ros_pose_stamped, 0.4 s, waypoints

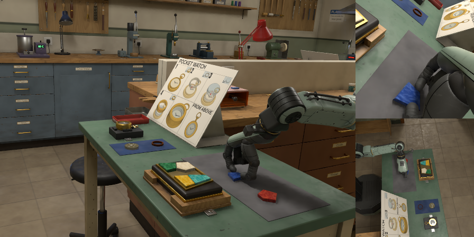R 553 -129 3, 0 1 -100, -3 -100 -1, 15, tips 23 32 129, 23 79 131, 8 53 77, -13 50 69. Base. Camera 1174 583 404, -48 -84 -26, -87 49 6
pose: {position: {x: 0.5535, y: -0.1287, z: 0.0034}, orientation: {x: -1.000, y: 0.015, z: 0.001, w: 0.003}}
gripper: {position: 0.0151}
thumb: {thumb_x: 0.0227, thumb_y: 0.0317, thumb_z: 0.1292}
index: {index_x: 0.0231, index_y: 0.0787, index_z: 0.1309}
middle: {middle_x: 0.0081, middle_y: 0.0532, middle_z: 0.0766}
ring: {ring_x: -0.0132, ring_y: 0.0499, ring_z: 0.0687}
base: {forward: 0.0000, left: 0.0000, turn_left: 0.000}

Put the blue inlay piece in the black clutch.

pose: {position: {x: 0.5768, y: -0.1274, z: 0.0540}, orientation: {x: -0.996, y: -0.085, z: 0.001, w: 0.002}}
gripper: {position: 0.0004}
thumb: {thumb_x: 0.0227, thumb_y: 0.0372, thumb_z: 0.1268}
index: {index_x: 0.0243, index_y: 0.0717, index_z: 0.1283}
middle: {middle_x: 0.0081, middle_y: 0.0539, middle_z: 0.0758}
ring: {ring_x: -0.0138, ring_y: 0.0523, ring_z: 0.0673}
base: {forward: 0.0002, left: 0.0000, turn_left: 0.000}
